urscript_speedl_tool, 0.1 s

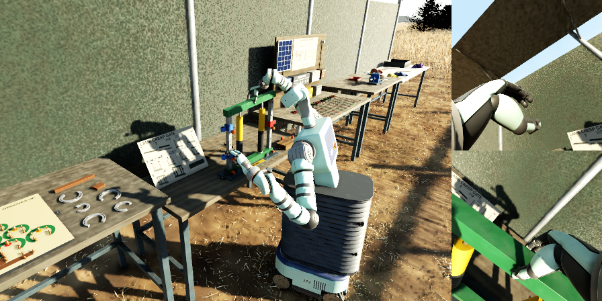R 158 440 1733, -17 98 -7, -72 -8 69, 34, tips 13 17 107, 18 64 108, 2 64 110. L 17 529 1099, -62 22 75, 40 91 7, 33, tips 13 -17 104, 20 -62 105, 6 -62 105. Base. Camera 883, -1 41 91, 100 2 0

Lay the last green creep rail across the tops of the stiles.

speedl(in_tool([-0.003, -0.005, 0.024, -0.02, 0.09, 0.00]), a=5) # right
rq_move(194) # right
set_thumb([0.000, 0.000, 0.000]) # right
set_index([0.000, 0.000, 0.000]) # right
set_middle([0.000, 0.000, 0.000]) # right
speedl(in_tool([0.000, 0.000, 0.000, 0.00, 0.00, 0.00]), a=5) # left
rq_move(151) # left
set_thumb([0.000, 0.000, 0.000]) # left
set_index([0.000, 0.000, 0.000]) # left
set_middle([0.000, 0.000, 0.000]) # left
set_base([0.000, 0.000, 0.00])
